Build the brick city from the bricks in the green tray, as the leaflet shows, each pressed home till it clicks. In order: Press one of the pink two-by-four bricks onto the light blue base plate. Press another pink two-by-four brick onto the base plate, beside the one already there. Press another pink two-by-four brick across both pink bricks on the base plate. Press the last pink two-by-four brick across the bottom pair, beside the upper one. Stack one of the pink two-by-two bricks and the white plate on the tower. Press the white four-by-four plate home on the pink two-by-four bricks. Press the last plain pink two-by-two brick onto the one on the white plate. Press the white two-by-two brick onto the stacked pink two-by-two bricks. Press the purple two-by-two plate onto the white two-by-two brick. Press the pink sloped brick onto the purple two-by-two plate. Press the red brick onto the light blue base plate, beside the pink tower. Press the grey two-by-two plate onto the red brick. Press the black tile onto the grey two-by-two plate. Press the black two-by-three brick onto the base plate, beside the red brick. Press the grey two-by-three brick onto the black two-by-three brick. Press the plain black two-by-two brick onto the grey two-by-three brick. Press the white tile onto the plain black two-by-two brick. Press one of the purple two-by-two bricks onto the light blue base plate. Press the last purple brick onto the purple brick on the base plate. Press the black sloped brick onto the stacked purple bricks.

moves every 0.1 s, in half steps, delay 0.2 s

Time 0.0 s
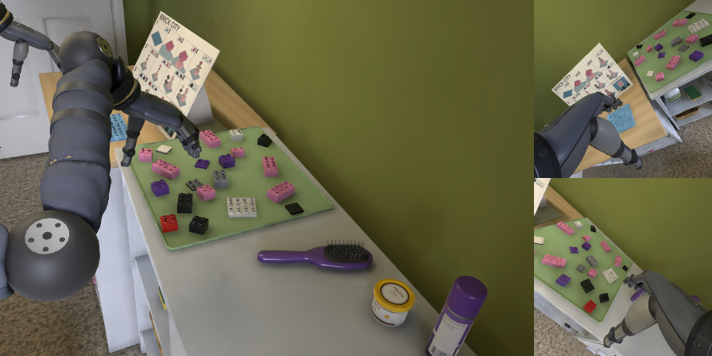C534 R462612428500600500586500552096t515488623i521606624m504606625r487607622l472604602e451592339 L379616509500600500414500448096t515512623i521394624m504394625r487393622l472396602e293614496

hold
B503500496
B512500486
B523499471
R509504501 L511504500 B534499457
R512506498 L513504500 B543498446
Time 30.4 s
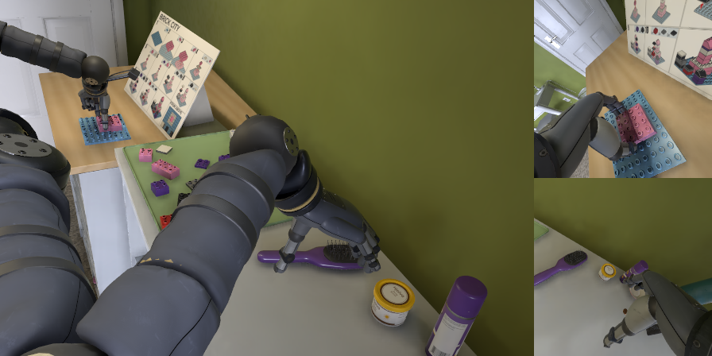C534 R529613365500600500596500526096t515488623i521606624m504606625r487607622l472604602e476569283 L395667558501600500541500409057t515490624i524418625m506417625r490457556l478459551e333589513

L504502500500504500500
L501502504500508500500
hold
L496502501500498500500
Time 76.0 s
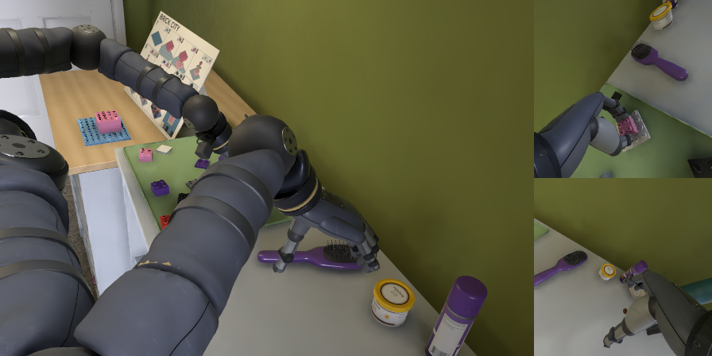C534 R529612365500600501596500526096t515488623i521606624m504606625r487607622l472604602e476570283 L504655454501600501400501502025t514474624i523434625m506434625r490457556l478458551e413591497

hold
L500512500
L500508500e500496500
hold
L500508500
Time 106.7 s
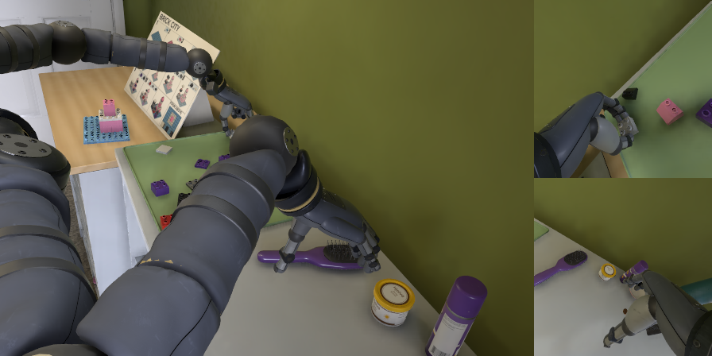C534 R529613365500600500596500526096t515488623i521606624m504606625r487607622l472604602e476570283 L495656534500600500403500475027t515474624i523432625m506433625r490459565l479461558e396593508

Ll501500498
Lr500500497l501499498
Ll500499498
L500496500
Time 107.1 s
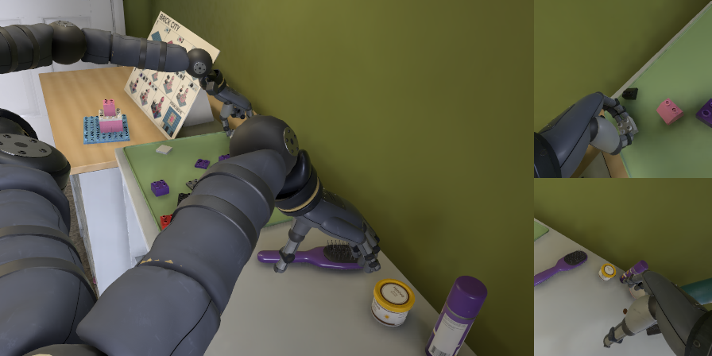C534 R529613365500600500596500526096t515488623i521606624m504606625r487607622l472604602e476570283 L495656534500600500403500475025t515473624i524433625m505433625r490460561l479461555e396593508

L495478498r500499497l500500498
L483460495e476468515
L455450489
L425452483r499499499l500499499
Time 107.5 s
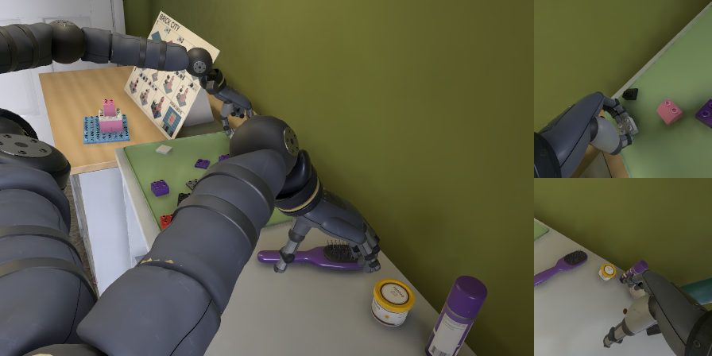C534 R529613365500600500596500526096t515488623i521606624m504606625r487607622l472604602e476570283 L494653534500600500403500475025t515473624i523433625m505434625r490459558l479460553e393590510

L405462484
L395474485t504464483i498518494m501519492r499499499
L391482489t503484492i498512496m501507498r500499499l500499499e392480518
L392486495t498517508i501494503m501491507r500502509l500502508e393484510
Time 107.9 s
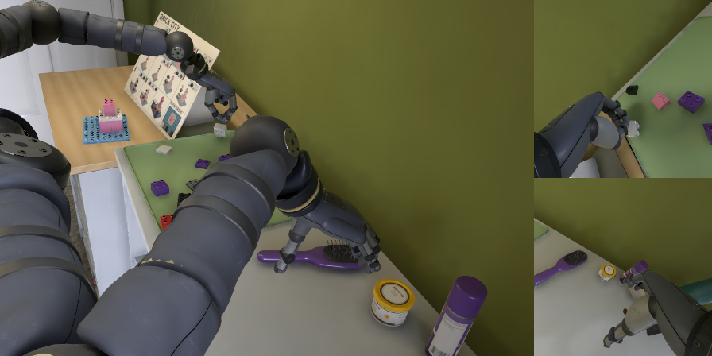C534 R529613365500600500596500526096t515488623i521606624m504606625r487607622l472604602e476569283 L478644531501600501403501475000t517449616i523444622m505450618r490458557l478459551e372583517

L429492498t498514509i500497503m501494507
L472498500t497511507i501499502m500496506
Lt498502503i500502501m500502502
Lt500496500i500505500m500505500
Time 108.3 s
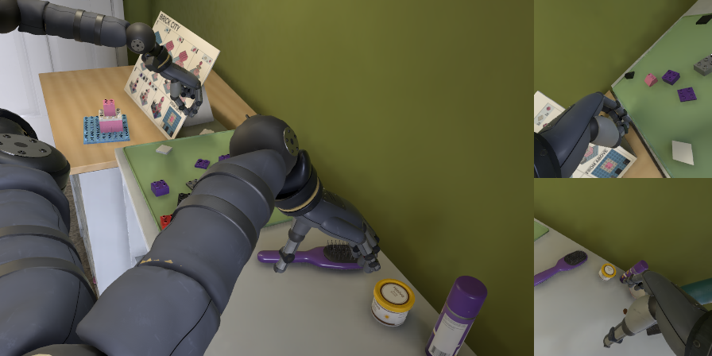C534 R529612365500600500596500526096t515488623i521606624m504606625r487607622l472604602e476570283 L460642530501600501403501474000t517457621i523440625m506446623r490460563l478461557e357581518

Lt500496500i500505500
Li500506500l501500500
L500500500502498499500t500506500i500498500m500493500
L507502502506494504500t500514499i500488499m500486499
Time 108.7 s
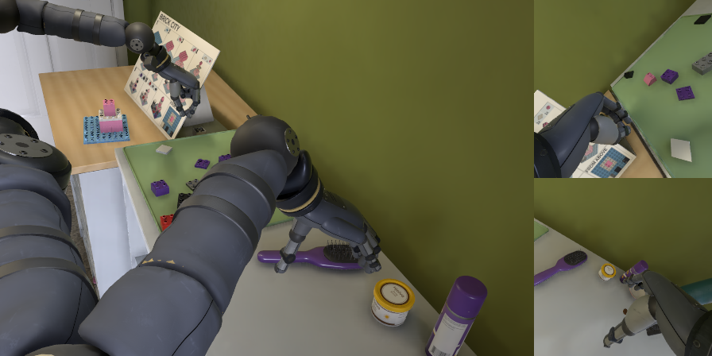C534 R530613365500600500596500526096t515488623i521606624m504606625r487607622l472604602e476570283 L460642530500600500403500475000t515459625i524444626m507448626r490460566l478461559e357581518

L514504503511488507500t500522500i500482500m500479500
L521504505517480511500t500521500i500481500m500480500
L524506506519476512500i500487500
L522508509520476514500
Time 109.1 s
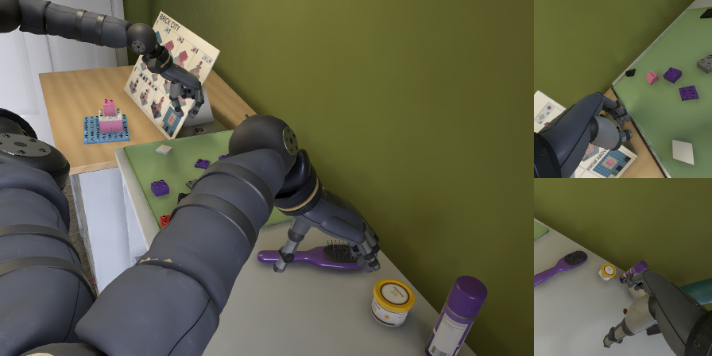C534 R529613365500600500596500526096t515488623i521606624m504606625r487607622l472604602e476570283 L461642531498600504405499470019t515470624i524436625m507436625r490460566l479461559e360581518

L521510511522476513500t500502500
L522510513522474513500
L522512513522474513500
L521514516522476513500
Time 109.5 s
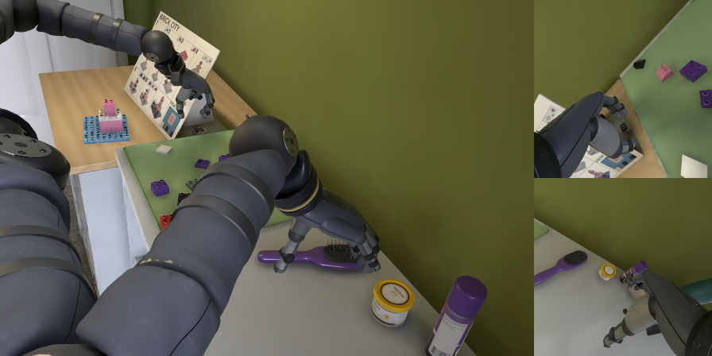C534 R529613365500600500596500526096t515488623i521606624m504606625r487607622l472604602e476570283 L465644533486597517412496453046t515484625i524423625m507423625r490460566l479461559e371579517

L518516519522476513500
L516518522522476513500e570504476
L516518520521476511500
L513512517517480511500
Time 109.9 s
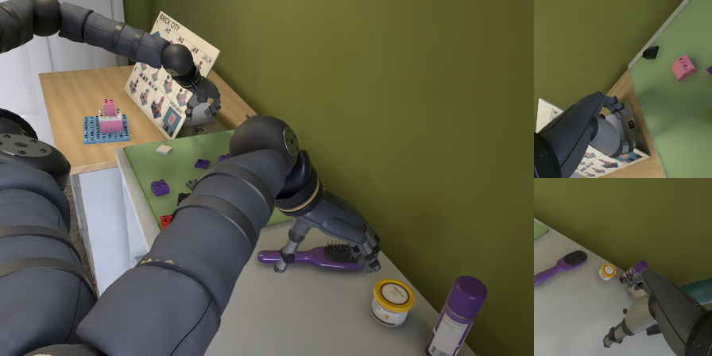C534 R529613365500600500596500526096t515488623i521606624m504606625r487607622l472604602e476570283 L469647537472592529423497437046t515484625i524423625m507423625r490460566l479461559e385580513

L509510512512486509500
hold
hold
hold
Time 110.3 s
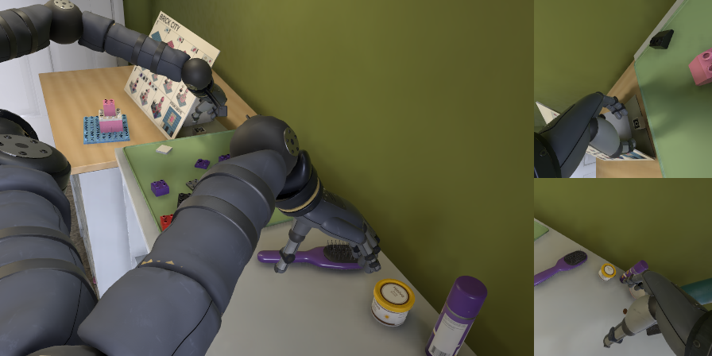C534 R529613365500600500596500526096t515488623i521606624m504606625r487607622l472604602e476570283 L472649541461585534433499426046t515484625i524423625m507423625r490460566l479461559e397582508

hold
L498510507503512501500
L499522513505522502500
L494534519506528504500
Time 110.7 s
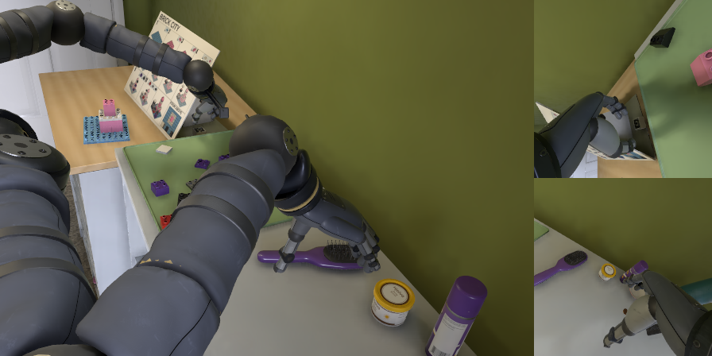C534 R529613365500600500596500526096t515488623i521606624m504606625r487607622l472604602e476570283 L472650541460585535434500425046t515484625i524423625m507423625r490460566l479461559e397582508

L492540524506532504500
L493542528505532502500
L493542528505528502500
L490542525503516501500e491512503
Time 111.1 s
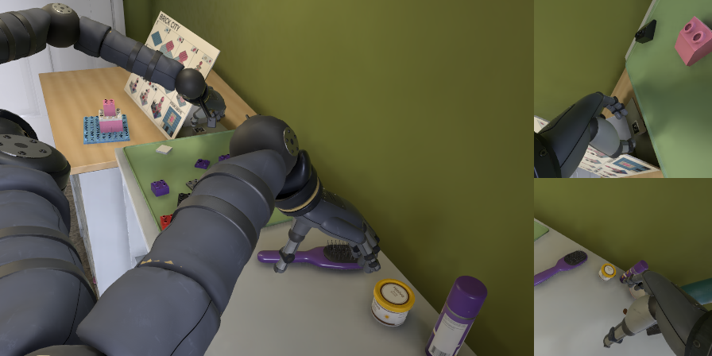C534 R529613365500600500596500526096t515488623i521606624m504606625r487607622l472604602e476570283 L471657546467582547418500442046t515484625i524423625m507423625r490460566l479461559e391586511

L487538524500506500500e496516501
L490530521e494518500
L489526517e500516500
L494518513
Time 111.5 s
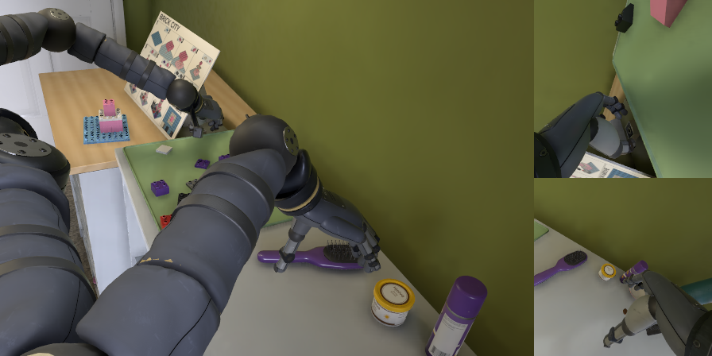C534 R529613365500600500596500526096t515488623i521606624m504606625r487607622l472604602e476570283 L469666552471581551413500451046t515484625i524423625m507423625r490460566l479461559e390590511

L495514508
L498508505
L497504503
hold
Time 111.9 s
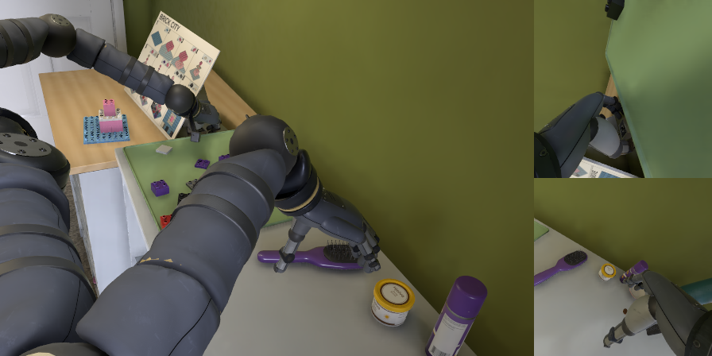C534 R529613365500600500596500526096t515488623i521606624m504606625r487607622l472604602e476569283 L468670555471581551413500451046t515484625i524423625m507423625r490460566l479461559e389591511

hold
Lt500494500i500504500m500504500
Lm500505500
Lt500494500i500505500m500505500
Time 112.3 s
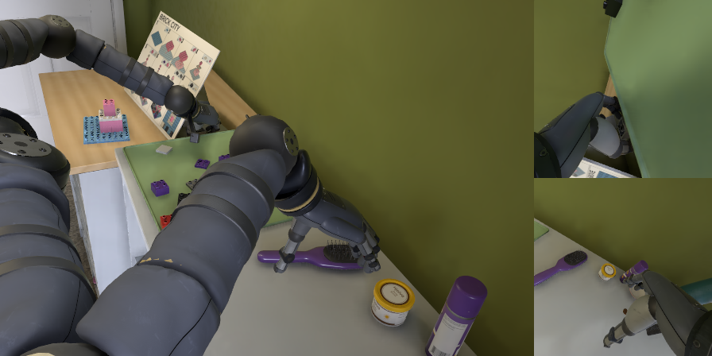C534 R529613365500600500596500526096t515488623i521606624m504606625r487607622l472604602e476569283 L467670555471581551413500451046t515484625i524423625m507423625r490460566l479461559e389591511

Lt500495500i500504500m500505500
Lt500495500i500504500m500505500
Lt500495500i500504500m500505500
Lt500495500i500504500m500505500
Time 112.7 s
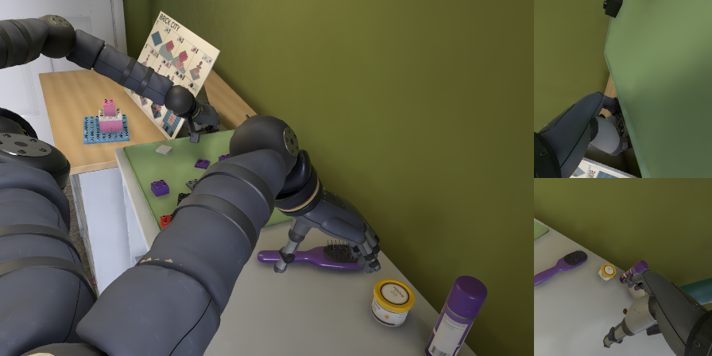C534 R529613365500600500596500526096t515488623i521606624m504606625r487607622l472604602e476569283 L467670555471581551413500451031t515476625i524429625m507430625r490460566l479461559e389591511

Lt500500499i500504500m500500499
Lt501490497m500505498
Lt502474491i499510497m499512495r500499498l500500498
Lt504461483i498517494m499518492r500500497
Lt505459482i497519493m499520491l501500497
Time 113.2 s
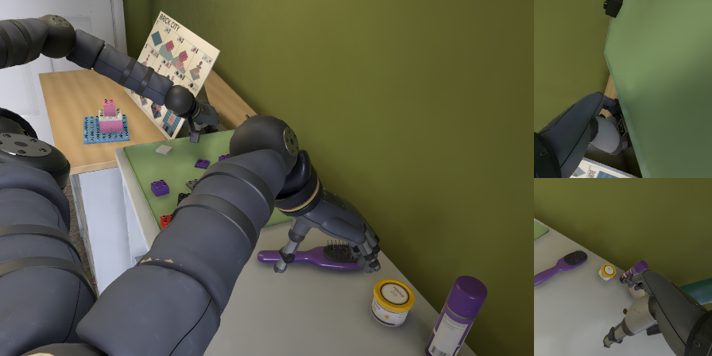C534 R529613365500600500596500526096t515488623i521606624m504606625r487607622l472604602e476569283 L467670555471581551413500451028t515475624i524432626m507432625r490460566l479461559e389591511

Lr500500497
Lt505461482i497519493r500500497l501499498
Ll500500498
Lr500500497l500500498
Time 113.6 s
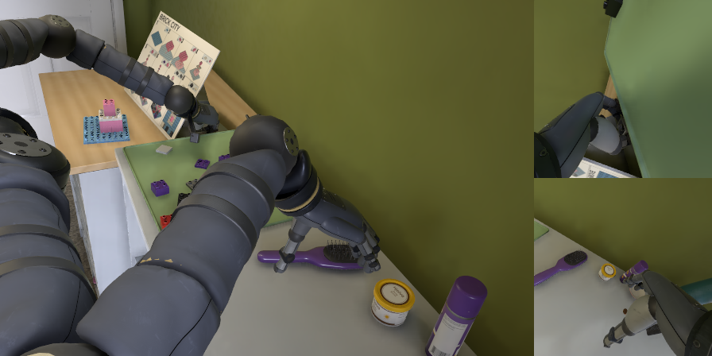C534 R529613365500600500596500526096t515488623i521606624m504606625r487607622l472604602e476569283 L467670555471581551413500451025t515472624i523432625m507432625r490460563l479461557e389591511

hold
L500498500r500499497l500499498
L503492497
L505484492
L506476487r500499498l500499498
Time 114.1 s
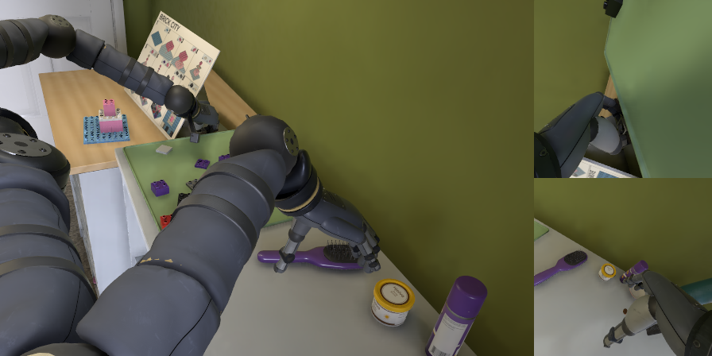C534 R529613365500600500596500526096t515488623i521606624m504606625r487607622l472604602e476569283 L467670555471581551413500451025t515472624i523432625m507432625r490460558l479460553e389591511

L508472486
L509464484
L510458481497500499500r500498499
L511452479495500498500
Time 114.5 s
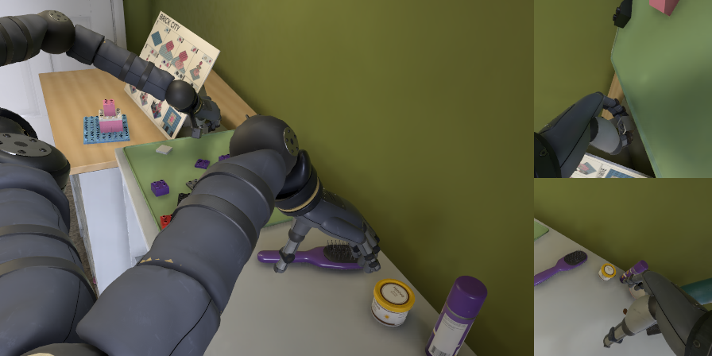C534 R529613365500600500596500526096t515488623i521606624m504606625r487607622l472604602e476569283 L469663551472581551413500451025t515472624i523432625m507432625r490459556l478459551e389588512

L514450474492500496500
L512452470489500493500e495470504
L509456467485500493500e486470503
L504460460479500489500e479478508
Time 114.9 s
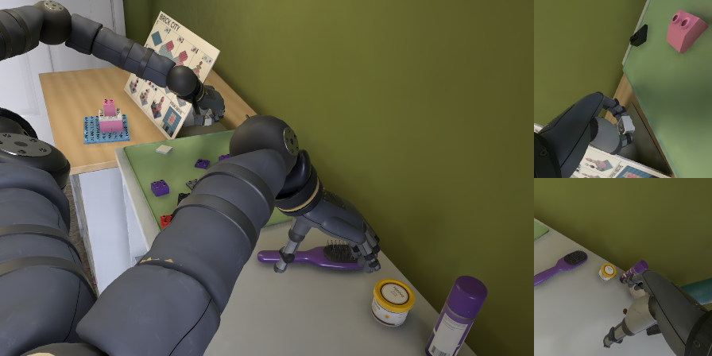C534 R529613365500600500596500526096t515488623i521606624m504606625r487607622l472604602e476569283 L472653546474585547413501451025t515472624i523432625m507432625r490457556l478459551e388582513

L501464455470500483500e464484511
L496470455467500480500
L495480457467500480500
L497490458466500483500
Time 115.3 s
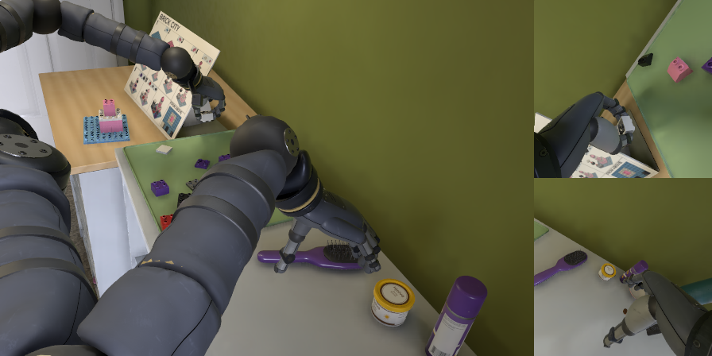C534 R529613365500600500596500526096t515488623i521606624m504606625r487607622l472604602e476570283 L473646537483593532413501451025t515472624i523432625m508432625r490457556l478459551e383579514

L501498461467500485500
L503500461468500482500
L501500463468500482500
L500500466468500482500e470512505
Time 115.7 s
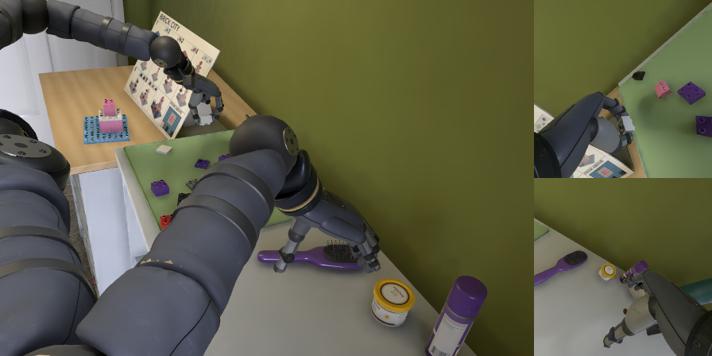C534 R529613365500600500596500526096t515488623i521606624m504606625r487607622l472604602e476570283 L473644527495600509413500451025t515472624i523432625m508432625r490457556l478459551e376580516

L500500472468500482500e472510504
L497502480468500482500
L497502486468500482500
L495504493468500482500
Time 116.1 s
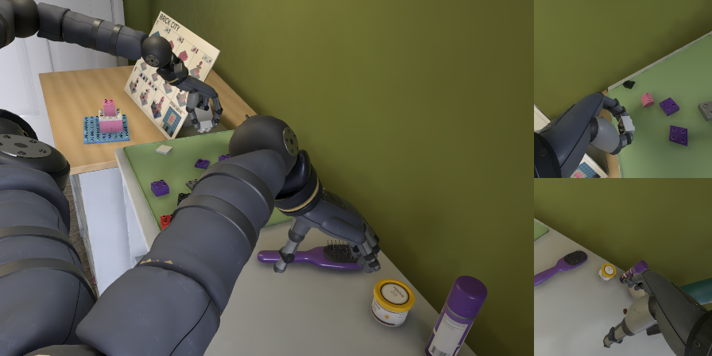C534 R529613365500600500596500526096t515488623i521606624m504606625r487607622l472604602e476570283 L474645519509598485413500451025t515472624i523432625m508432625r490457556l478459551e369583517

L492510496468500482500
L493514498467500480500
L493516498467500480500
L495520498468500482500
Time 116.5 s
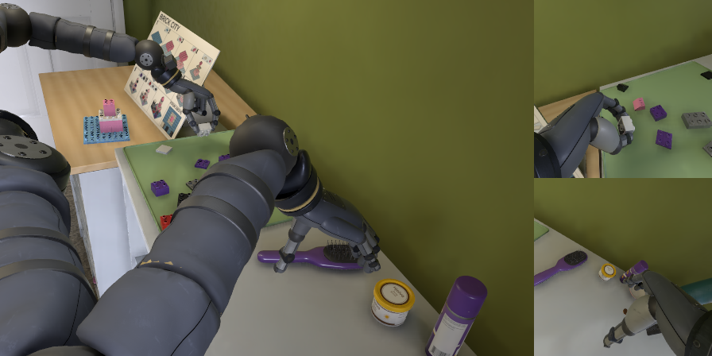C534 R529613365500600500596500526096t515488623i521606624m504606625r487607622l472604602e476570283 L473646517523588459413500451025t515472624i523432625m508432625r490457556l478459551e362591517

L496520500470500483500
L497520499474500486500
L498518501478500487500
L499518498483500489500
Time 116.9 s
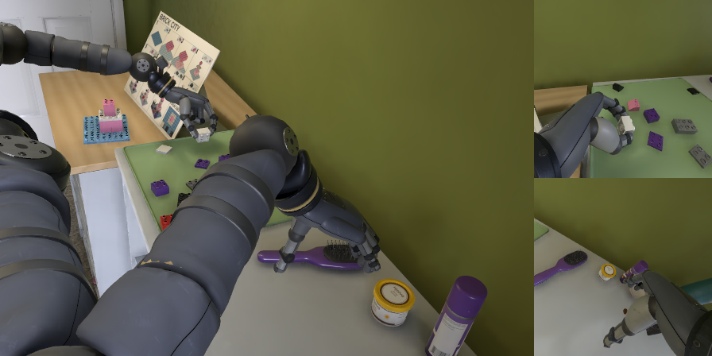C534 R529613365500600500596500526096t515488623i521606624m504606625r487607622l472604602e476570283 L473649516532575443413500451025t515472624i523432625m508432625r490457556l478459551e359599516

L499516498489500493500
L500510500492500496500
L500502500
hold
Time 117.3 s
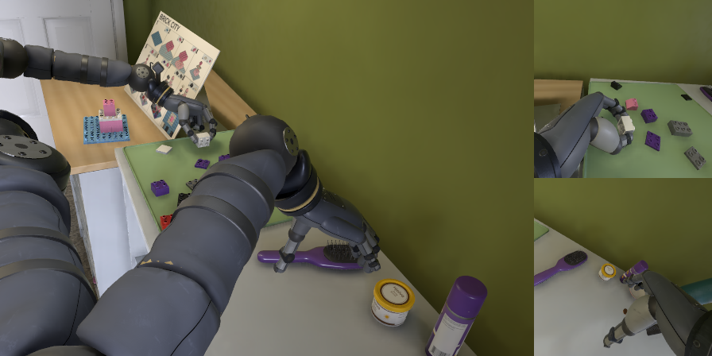C534 R529613365500600500596500526096t515488623i521606624m504606625r487607622l472604602e476570283 L473652515537566435413501451025t515472624i523432625m508432625r490457556l478459551e358607514

hold
L500508500
L500516500
L500518500
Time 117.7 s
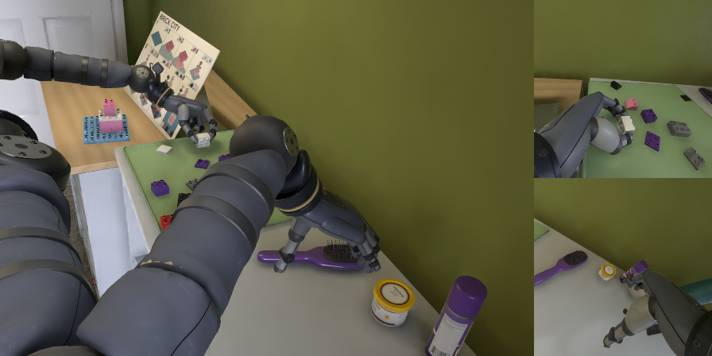C534 R529613365500600500596500526096t515488623i521606624m504606625r487607622l472604602e476570283 L473652515537565434413500451025t515472624i523432625m508432625r490457556l478459551e358608514

L500512500
L499508498
L500506500t503470488i499515495m498516494
Lt501489498i500505499m499506499
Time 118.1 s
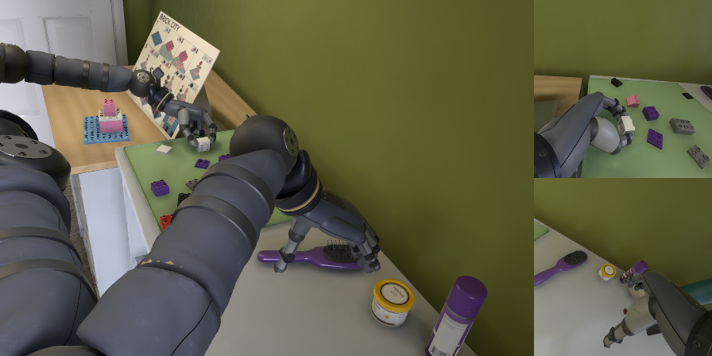C534 R529613365500600500596500526096t515488623i521606624m504606625r487607622l472604602e476570283 L473656515537565434413500451025t515472624i523432625m508432625r490457556l478459551e359610513

Lt500501500i500499500m500499500
Lt500502500i500498500m501498500
Lt500502499i500496500m501497499
Lt500503500i500496500m500496500
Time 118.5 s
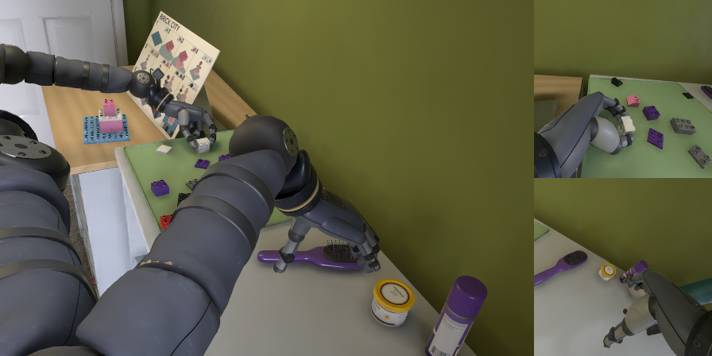C534 R529613365500600500596500526096t515488623i521606624m504606625r487607622l472604602e476570283 L473656515537565434413500451029t515475624i523431625m507431625r490457556l478459551e359610513

Lt500510500i500491500m499492500r500502504l500500503
Lt500508500i500495500m499494500l500501503
Lm499497500r500502507l501502506
Lt500501500l500501504
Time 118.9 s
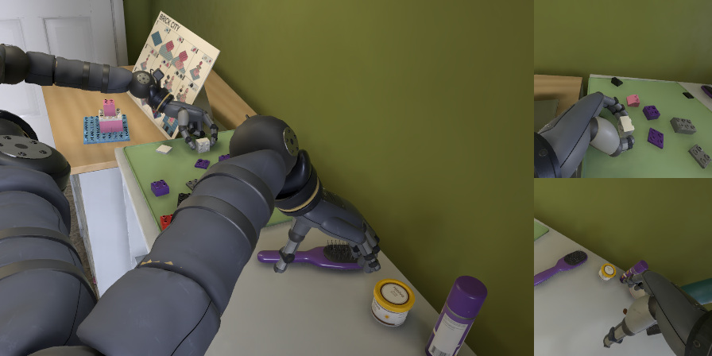C534 R529613365500600500596500526096t515488623i521606624m504606625r487607622l472604602e476570283 L473656515537565434413500451044t515482624i523423625m507423625r490459559l478459553e359610513

L500498500503500501500l500500503
L501496497508500505500r500500502l500500502e500478506
L501496497516500509500r500500502
L502494495524500513500
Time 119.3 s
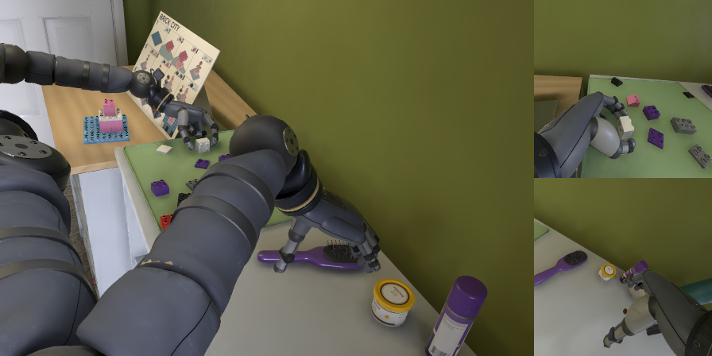C534 R529613365500600500596500526096t515488623i521606624m504606625r487607622l472604602e476570283 L473656515537567435413500451046t515484624i523423625m506423625r490459563l478460557e359610513

L502494495528500518500r500500502l501500501
L502494495530500519500e520438514
L502494495530500519500
L504494494530500519500l500500501
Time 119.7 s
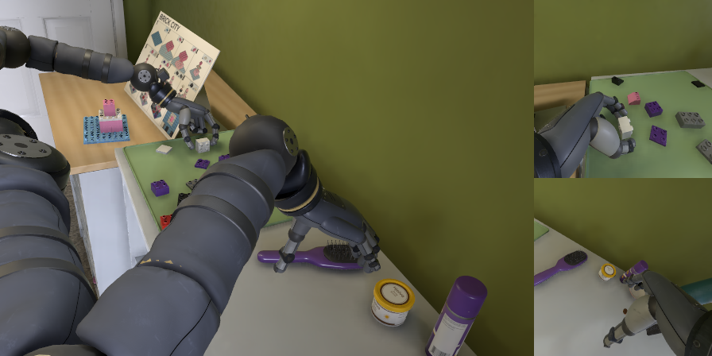C534 R529613365500600500596500526096t515488623i521606624m504606625r487607622l472604602e476570283 L473656515529581448413500451045t515483624i523423625m506423625r490459565l479461559e360601516

L504494494532500518500
L502496495532500518500
L502496493530500517500
L502496495530498517500e533470498
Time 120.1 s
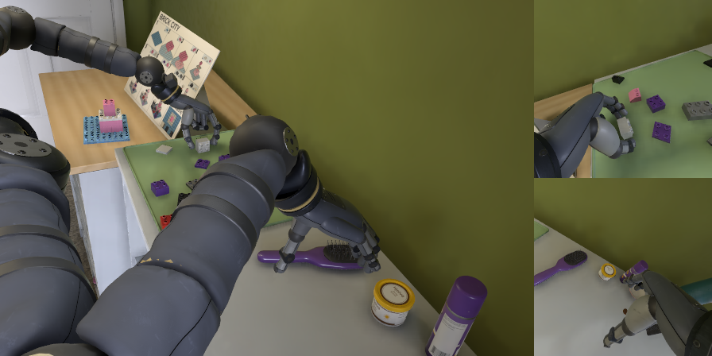C534 R529613365500600500596500526096t515488623i521606624m504606625r487607622l472604602e476570283 L473655514516595472413500451045t515483624i523423625m506423625r490459566l479461560e366588517

L504498494532500518500
L504496494532500518500
L504498492530500519500
L504500494530500519500
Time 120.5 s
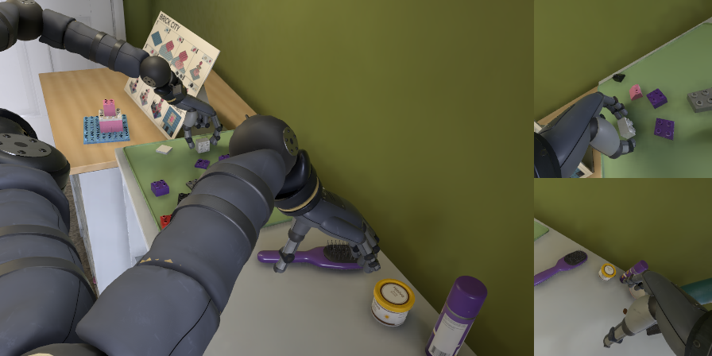C534 R529613365500600500596500526096t515488623i521606624m504606625r487607622l472604602e476570283 L473655514505600491413500451045t515483624i523423625m506423625r490459566l479461560e372584517

L504500494530500519500
L502502493530498519500
L504500494532500518500
L504502494532500518500
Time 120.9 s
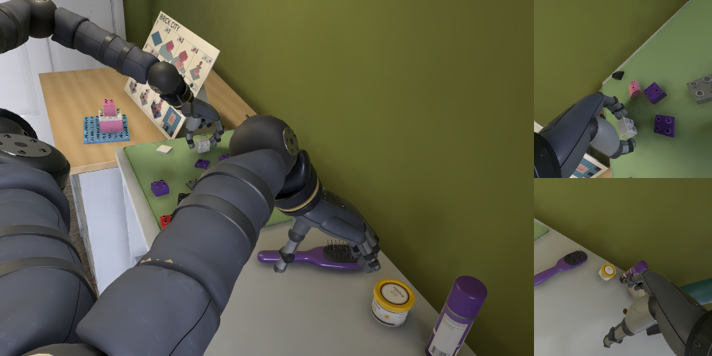C534 R529613365500600500596500526096t515488623i521606624m504606625r487607622l472604602e476570283 L474655514490598517414500450045t515483624i523423625m506423625r490459566l479461560e383581514

L502502495530500519500e556486477
Re500500500 L502504495530500519500
L504502494530500519500
L504504492530500519500
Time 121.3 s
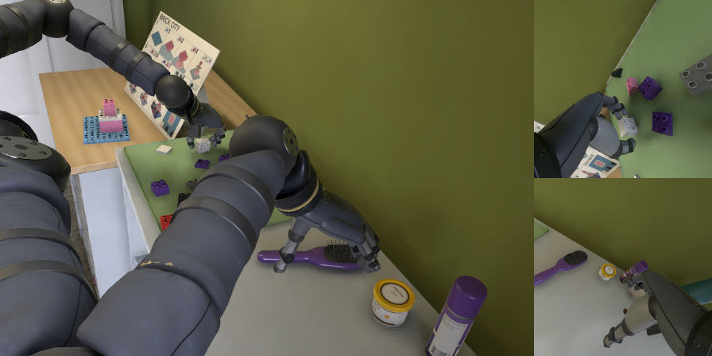C534 R529613365500600500596500526096t515488623i521606624m504606625r487607622l472604602e476570283 L474655514479591536413500450045t515483624i523423625m506423625r490459566l479461560e391579511

L502508493530498519500
L502506495531500516500
L503504497530500517500e542524474
L503504497525500516500e530534478
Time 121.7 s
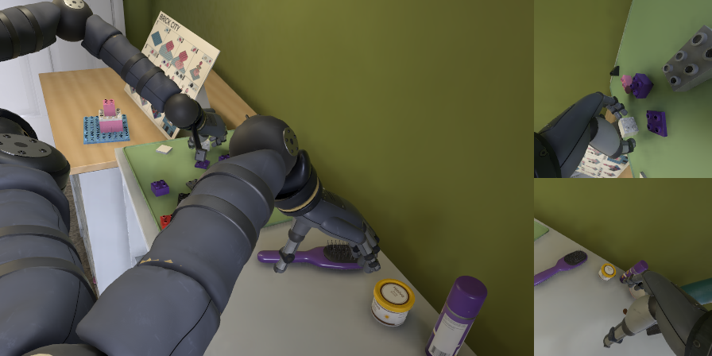C534 R529613365500600500596500526096t515488623i521606624m504606625r487607622l472604602e476570283 L474655513467576555414500449045t515483624i523423625m506423625r490459566l479461560e403578505

L501504497519500512500e520532484
Re500500500 L499502498513500506500
hold
L499500498500500500500
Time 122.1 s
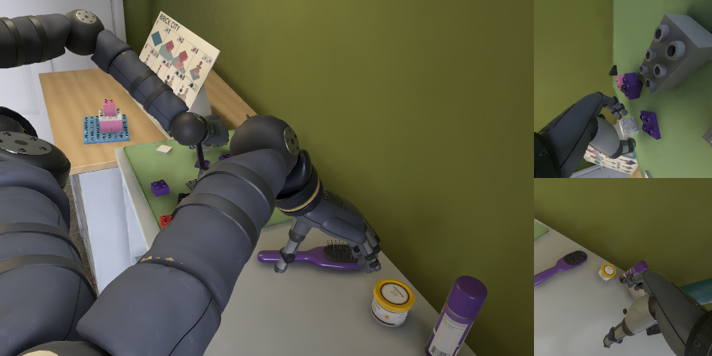C534 R529612365500600500596500526096t515488623i521606624m504606625r487607622l472604602e476569283 L474655513460562567414500449045t515483624i523423625m506423625r490459566l479461560e409584500

hold
hold
L499500498
L500500496498502501500t500496500i501503500m500504500
L500500496t500495500i501504500
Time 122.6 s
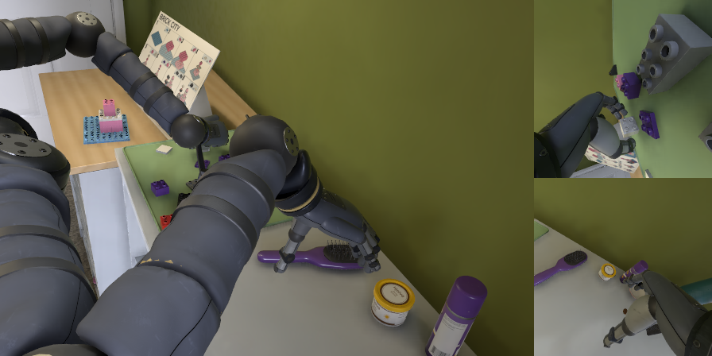C534 R529613365500600500596500526096t515488623i521606624m504606625r487607622l472604602e476570283 L474655513460561568414500449045t515483624i523423625m506423625r490459566l479461560e410585500

Li500504500m500505500
Lt500496500i500504500m500504500
Lt500496500i500504500m500504500
Li500504500m500504500
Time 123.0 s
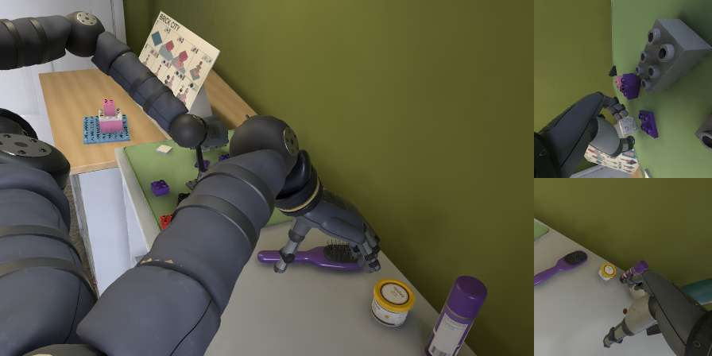C534 R529613365500600500596500526096t515488623i521606624m504606625r487607622l472604602e476570283 L474655512460562568413499450036t515479624i524427625m506429625r490459566l479461560e410585500

Lt500496500i500504500m500505500
Lt500496500i500504500
Lt500501500i500504500m500499500
Li500504501
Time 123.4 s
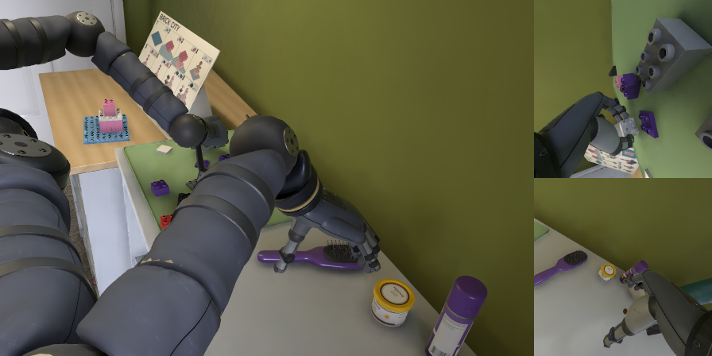C534 R529613365500600500596500526096t515488623i521606624m504606625r487607622l472604602e476570283 L474655512460562568413499450029t515476625i524432625m506432626r490459566l479461560e410585500

Lt500492498i499502499m500505498
Lt502475493i498509497m499513496r500500497l500500498
Lt504462485i498515494m499519492
Lt504461483i498516494m499522491l501500497
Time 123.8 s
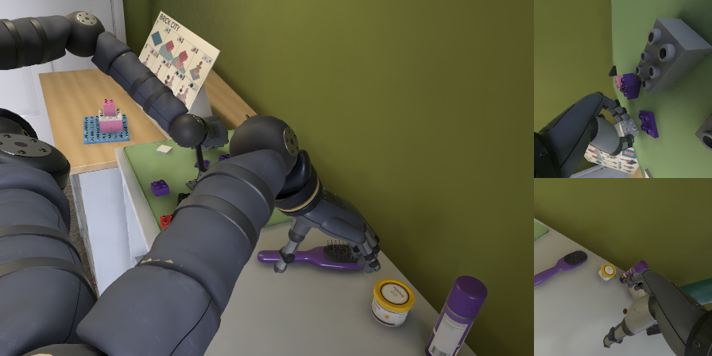C534 R529613365500600500596500526096t515488623i521606624m504606625r487607622l472604602e476570283 L474655512460562568413499450026t515475624i523436625m507432625r490459566l479461560e410585500

Li498517494m499523490r500500497
Li499509497m499527488l501499498
Lt502469486i500502500m499529486r500500497l501500498
Lt500476491i500497502m501525489r500500497l500500498
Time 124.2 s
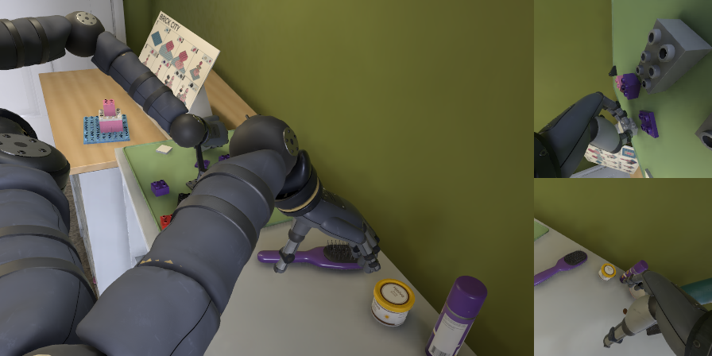C534 R529613365500600500596500526096t515488623i521606624m504606625r487607622l472604602e476570283 L474655512460562568413499450015t517468623i522447621m505429627r490459562l479460557e410585500

Lt500477491l500500498
Li500495502r499500497l500500498
L498492501l500499498
L498484501499500498500r500499498l500499498
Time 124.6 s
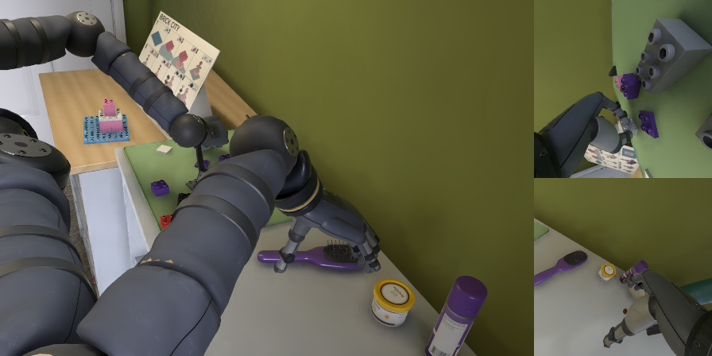C534 R529613365500600500596500526096t515488623i521606624m504606625r487607622l472604602e476570283 L474655512460562568413499450016t515469623i522446622m508429627r490460559l479460554e410585500

L499480503488500491500i500497501m498526488
L498482505477500485500
L496486506472502481500r499499499l500499499
L496490506472502481500
